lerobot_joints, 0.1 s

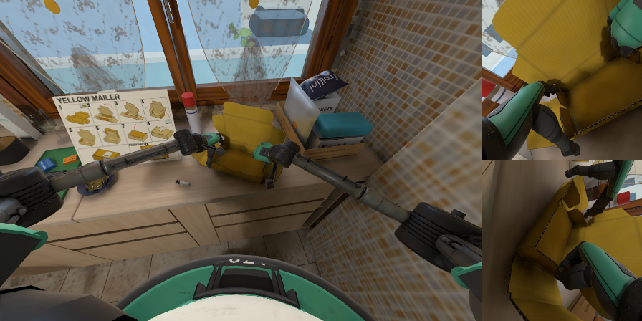R joints 39 33 -63 96 24 -52 -12, 521 -78 45, 43 -32 -85, 48 87 -9, 0, tips 16 41 124, 17 52 124, 6 45 63, -10 43 56, -22 42 51. L joints 50 47 -73 98 29 -46 48, 531 136 67, 13 -4 -99, -95 29 -13, 96, tips 15 20 119, 21 -110 123, 4 -114 121, -13 -114 118, -28 -112 97. Torso joints 423. Base. Head 3 50. Camera 77 5 578, 64 4 -77, 6 -100 0
{"right_j1.pos": 39.2, "right_j2.pos": 33.5, "right_j3.pos": -63.1, "right_j4.pos": 95.8, "right_j5.pos": 23.7, "right_j6.pos": -51.6, "right_j7.pos": -11.6, "right_grip.pos": 0, "right_thumb_x.pos": 16.0, "right_thumb_y.pos": 41.1, "right_thumb_z.pos": 123.5, "right_index_x.pos": 16.7, "right_index_y.pos": 52.2, "right_index_z.pos": 124.2, "right_middle_x.pos": 6.4, "right_middle_y.pos": 44.9, "right_middle_z.pos": 62.8, "right_ring_x.pos": -10.2, "right_ring_y.pos": 42.9, "right_ring_z.pos": 56.0, "right_little_x.pos": -22.0, "right_little_y.pos": 42.1, "right_little_z.pos": 50.6, "left_j1.pos": 49.7, "left_j2.pos": 46.9, "left_j3.pos": -72.8, "left_j4.pos": 98.4, "left_j5.pos": 29.4, "left_j6.pos": -45.7, "left_j7.pos": 47.9, "left_grip.pos": 100, "left_thumb_x.pos": 15.1, "left_thumb_y.pos": 19.8, "left_thumb_z.pos": 118.7, "left_index_x.pos": 20.7, "left_index_y.pos": -109.6, "left_index_z.pos": 122.6, "left_middle_x.pos": 3.7, "left_middle_y.pos": -113.8, "left_middle_z.pos": 120.9, "left_ring_x.pos": -12.6, "left_ring_y.pos": -114.5, "left_ring_z.pos": 117.8, "left_little_x.pos": -27.7, "left_little_y.pos": -111.6, "left_little_z.pos": 96.8, "t1.pos": 423.4, "forward.pos": 0.0, "left.pos": 0.0, "turn_left.pos": 0.0, "pan.pos": 3.4, "tilt.pos": 50.2}

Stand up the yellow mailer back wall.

{"right_j1.pos": 38.9, "right_j2.pos": 33.2, "right_j3.pos": -63.4, "right_j4.pos": 94.7, "right_j5.pos": 24.0, "right_j6.pos": -51.3, "right_j7.pos": -11.8, "right_grip.pos": 0, "right_thumb_x.pos": 30.0, "right_thumb_y.pos": 80.8, "right_thumb_z.pos": 97.9, "right_index_x.pos": 24.7, "right_index_y.pos": 20.1, "right_index_z.pos": 104.2, "right_middle_x.pos": 6.3, "right_middle_y.pos": 45.0, "right_middle_z.pos": 63.1, "right_ring_x.pos": -10.6, "right_ring_y.pos": 42.3, "right_ring_z.pos": 55.8, "right_little_x.pos": -21.6, "right_little_y.pos": 42.1, "right_little_z.pos": 50.5, "left_j1.pos": 49.6, "left_j2.pos": 45.8, "left_j3.pos": -73.2, "left_j4.pos": 95.8, "left_j5.pos": 30.1, "left_j6.pos": -43.9, "left_j7.pos": 46.4, "left_grip.pos": 100, "left_thumb_x.pos": 15.1, "left_thumb_y.pos": 20.1, "left_thumb_z.pos": 118.6, "left_index_x.pos": 20.9, "left_index_y.pos": -113.5, "left_index_z.pos": 119.9, "left_middle_x.pos": 3.6, "left_middle_y.pos": -114.1, "left_middle_z.pos": 121.0, "left_ring_x.pos": -12.5, "left_ring_y.pos": -114.2, "left_ring_z.pos": 117.7, "left_little_x.pos": -27.8, "left_little_y.pos": -110.9, "left_little_z.pos": 97.2, "t1.pos": 423.1, "forward.pos": -0.1, "left.pos": 0.0, "turn_left.pos": 0.0, "pan.pos": 3.4, "tilt.pos": 50.2}
